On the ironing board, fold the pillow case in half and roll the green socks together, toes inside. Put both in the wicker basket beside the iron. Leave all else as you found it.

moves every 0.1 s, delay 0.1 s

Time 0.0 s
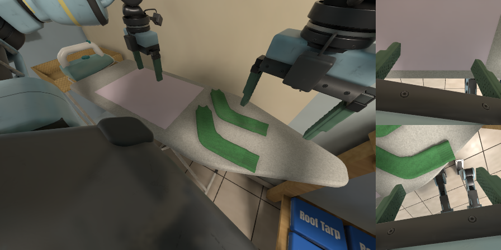C550 R542545293500600500571500430110e585503231 L464558360500600501571501430110e395514327 E545550

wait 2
R500501500e501499500 L500501500e500498500
Re501497500 Le499496500
Re501495500 L500501500e499494500
Re501494500 Le499493501
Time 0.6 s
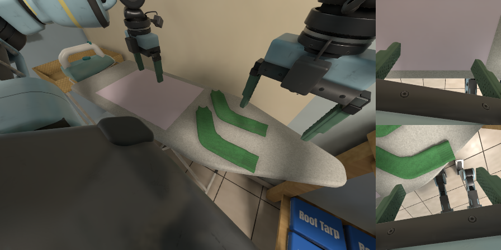C550 R542547294500600500571500430110e586504232 L464560360500600501571501430110e395515327 E545550

Re502492500 L500501500e499491501
R500501500e501491499 Le499489500
Re501491499 Le499488500
Re501491500 Le499487501
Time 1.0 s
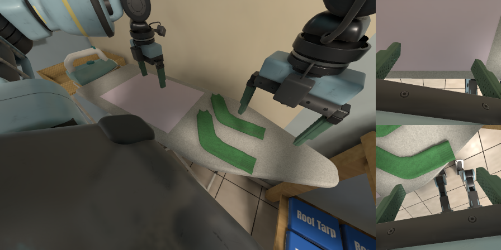C550 R544554295500600500571500430110e588507233 L466567362500600501571501430110e396517329 E545550

Re501488499 Le499483501
Re500487499 L500502500e500480500
Re500487499 Le501480500
R500501500e499487499 Le501479500
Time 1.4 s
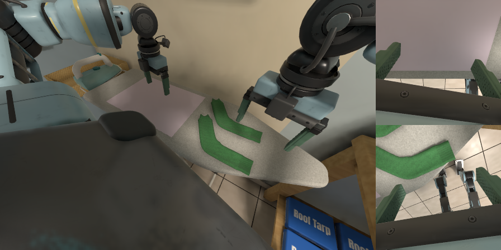C550 R546564298500600500571500430110e590512235 L468578364500600501571501430110e399519331 E545550

Re498487498 Le502477500
Re497487498 L499500500e503477500
Re497487498 Le504477500
R500499500e496488498 L500499500e504478500
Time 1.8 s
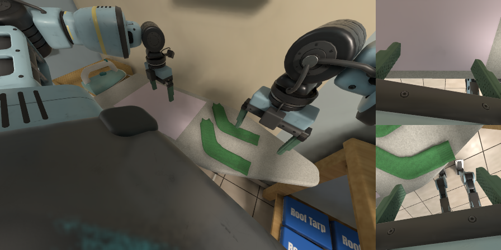C550 R549575301501600500571500430110e592516238 L472588368500600500571500430110e403519335 E545550

Re497491498 Le504482501
L500499500e503486500
R499499500e498494499 Le502490500
Re498497500 L499499500
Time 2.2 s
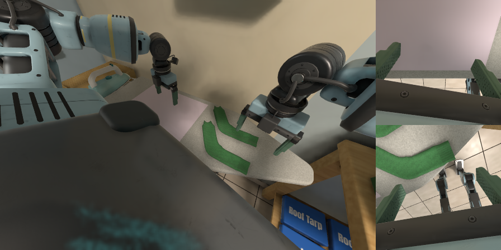C550 R552581304500600500571500430110e594519240 L474594370500600500571500430110e408519338 E545550

L500497501
R500500500
hold
hold
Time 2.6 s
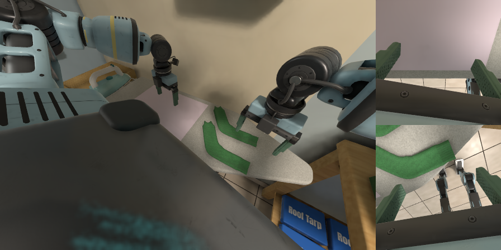C550 R552582304500600500571500430110e594520240 L475595371500600500571500430110e408519338 E545550

hold
E497499
E479495
E449488
E415480
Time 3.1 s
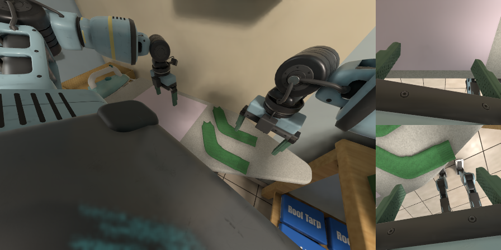C550 R549582307500600500574500433110e593520245 L468595369500600500574500433110e403519333 E542549

E389475
E379472
E387474
E411479
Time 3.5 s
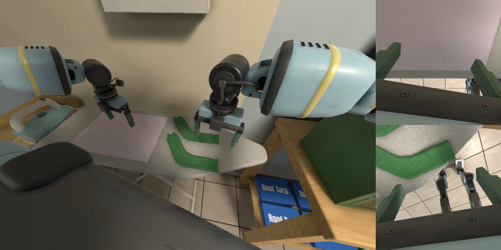C544 R510584319500600500596500473110e578522283 L410597339500600500596500473110e368521278 E516543

E447488
hold
hold
hold
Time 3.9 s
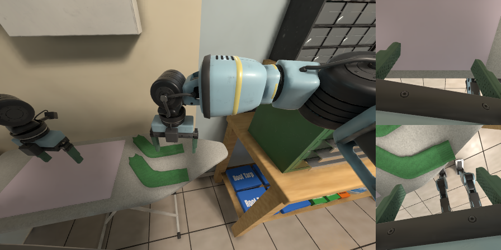C540 R489585318500600500600500497110e563523300 L387598314500600500600500497110e360522244 E502540

hold
hold
hold
R515504506500503500493 L513501488500501491500
R529509513500506500500 L526502475501502481500
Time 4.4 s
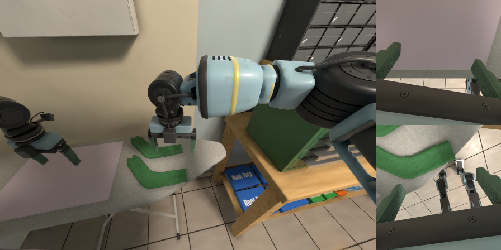C540 R491586319500600500600500496107e565523300 L388598311505600500600495497110e359525241 E502540

R533510514500507500488 L530503472501503478500
R528508512500506500500 L527502476500504481500e491582474
R524507511500505500500 L524502479500504483500e500574480
R523508511500505500500 L521502480500503484500e505555481
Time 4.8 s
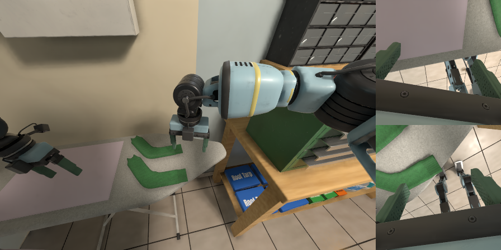C540 R504590325500600500599500487095e576525300 L401599301534594501594466492110e355557229 E502540

R528509513500506500493 L525501478500502482500e508545480
R537511516500508500500 L537499476500503476500e512547479
R544514518500509500493 L547500478501504478500e512537486
R546514520500510500500 L552500486502504490500e504510501
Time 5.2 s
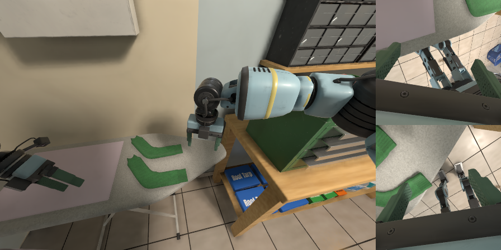C540 R519595332500600500597500475081e587529298 L416599291561579500578439487110e359577221 E502540

R541512519500509500493 L549500494502504499500
R531509514500506500500 L538500499501503502500
R522507510500505500500e512501495 L529501502501501502500
R519506508500504499500 L526501503501501502500e499489523
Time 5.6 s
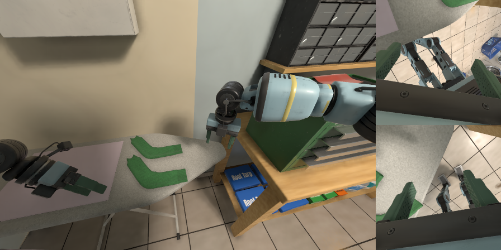C540 R533599338499600500594501465074e596531295 L434599290561579499578440482110e357569228 E502540

R519505508500504499500 L526500503501501502500e507512525
R513504506 L534500504502502502500e517536531
L543501505502502502500e527543542
L549500505502503503500e534539550
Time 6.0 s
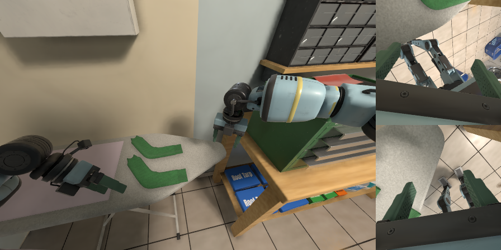C540 R539601341500600500592500461074e598532294 L449599291558581499579443479110e364581242 E502540

R500500500 L555500505502503503500e543534555
L560500505503503504497e552529558
L562501504503504506500
L561501503502504510489
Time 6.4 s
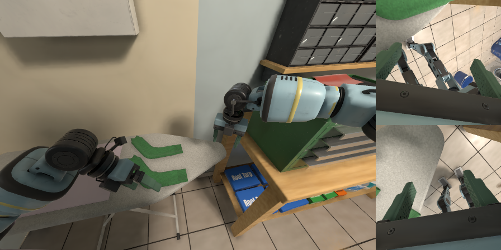C540 R539601341500600500592500462074e598532294 L474600294552585499582450473107e386594268 E502540

L560501501502504516500
L559501499502504520489e577478559
L559501499502505521500e573455555
R500500500 L558501499502505522490e571438548
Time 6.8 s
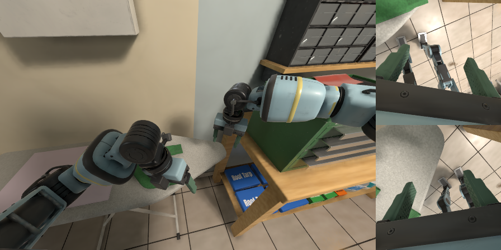C540 R539601341500600500592500462074e598532294 L500601295526596499591475467085e418585294 E502540

L557501498502505522500e576431535
L549500499502504519500e569438519
L527500499501502510500e539465506
L508500499
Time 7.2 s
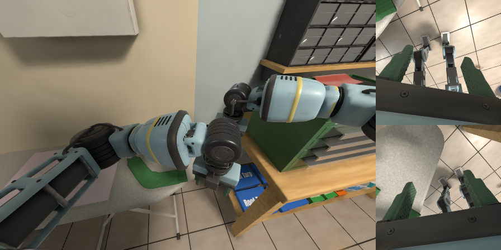C540 R539601341500600500592500462074e597532294 L519601295499600501592501462075e444560304 E502540

hold
hold
hold
B501502502
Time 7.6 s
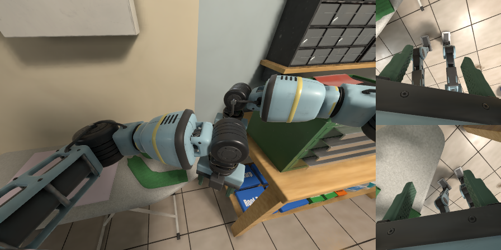C540 R539601341500600500592500462074e598532294 L519601295500600500592500462075e445560304 E502540

B502506505
B503509509
L498500501500500500500 B504513512
B505516516
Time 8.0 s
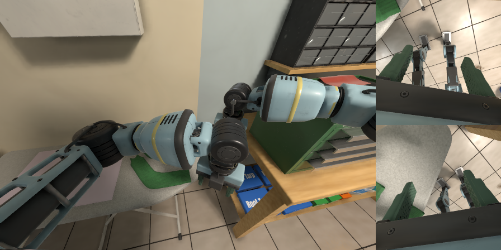C540 R539601341500600500592500462074e599532294 L519601295500600500592500462075e446561304 E502540

B506519518
B507522521
B508525524
B509528526
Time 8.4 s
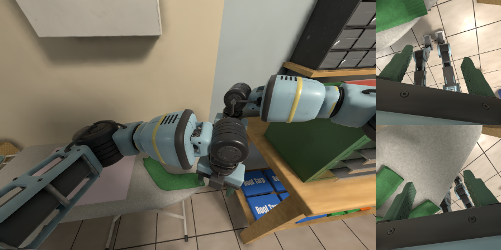C540 R539601341500600500592500462074e598532294 L519601295500600500592500462075e445560304 E502540

L499500500 B510530528
B510532531
B510534533
B511535534
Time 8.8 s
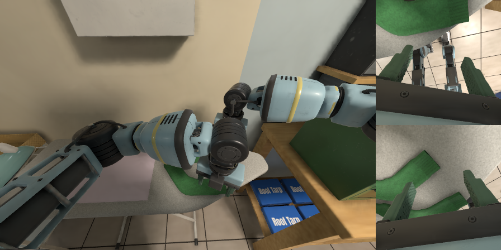C540 R539601341500600500592500462074e598532294 L519601295500600500592500462075e445560304 E502540

B511536535
B512538536
B512539536
B512539537
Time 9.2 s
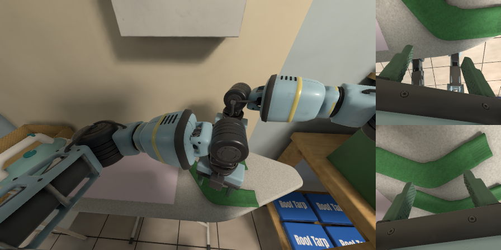C540 R539601341500600500592500462074e598532294 L519601295500600500592500462075e445560304 E502540

B512538537
B512538537
B511538536
B511537535
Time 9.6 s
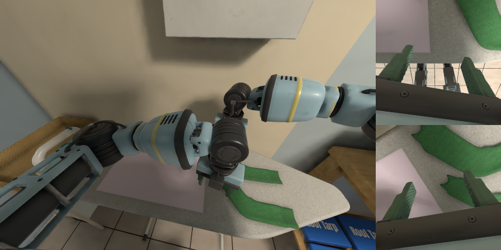C540 R539601341500600500592500462074e598532294 L519601295500600500592500462075e445560304 E502540

B511536534
B511534532
B510532530
B509530529
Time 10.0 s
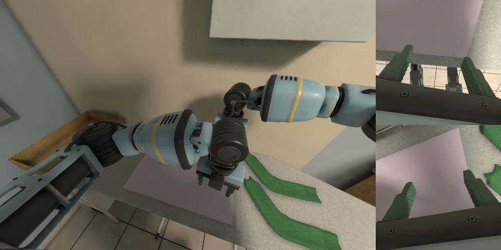C540 R539601341500600500592500462074e598532294 L519601295500600500592500461075e445560304 E502540

B508527527
B508525524
B507522521
B506519518
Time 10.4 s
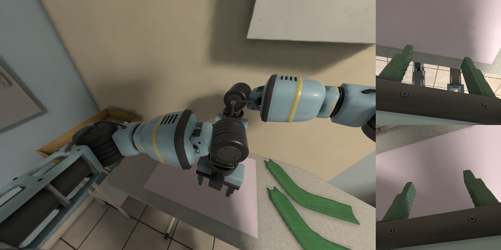C540 R539601341500600500592500462074e598532294 L519601295500600500592500461075e445560304 E502540

B505516515
B505513512
B504509509
B502506506
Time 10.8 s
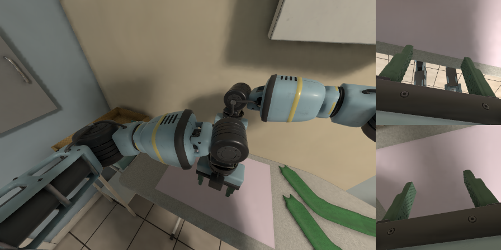C540 R539601341500600500592500462074e598532294 L520601295500600500592500461075e445560304 E502540

hold
hold
hold
hold
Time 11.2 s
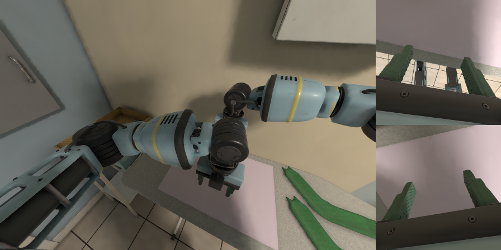C540 R539601341500600500592500462074e598532295 L519601295500600500592500461075e445561305 E502540

hold
hold
hold
hold
R501519500500502500500 L499519501500502500500e496497501
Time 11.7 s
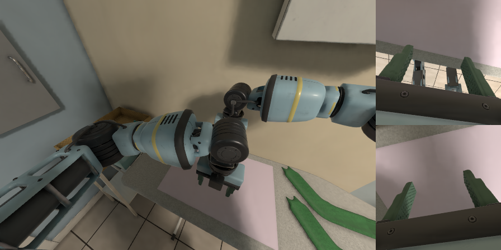C540 R539601341500600500592500462074e598532294 L519601295500600500592500461075e445560304 E502540

R502538500500503500500 L498537502500503500500e493504500
R502543500500503500500 L498541503e494515498
R501537501 L499536502499502500500e496518497
R500533500 L499532500e497516496
